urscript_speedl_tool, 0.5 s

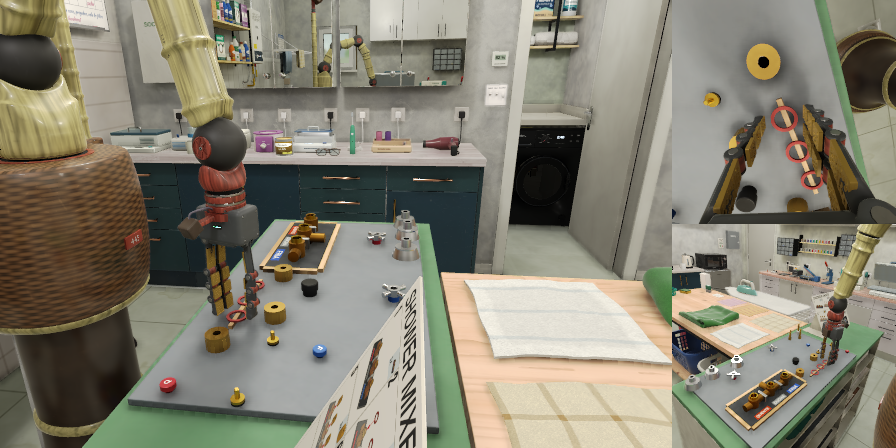R -181 380 674, 0 100 -1, -90 0 44, 50. Base. Camera 1307, -1 33 94, 100 2 0

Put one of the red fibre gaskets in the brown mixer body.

speedl(in_tool([0.000, 0.001, 0.014, 0.00, 0.00, 0.00]), a=5)
rq_move(192)
set_base([0.000, 0.000, 0.000])
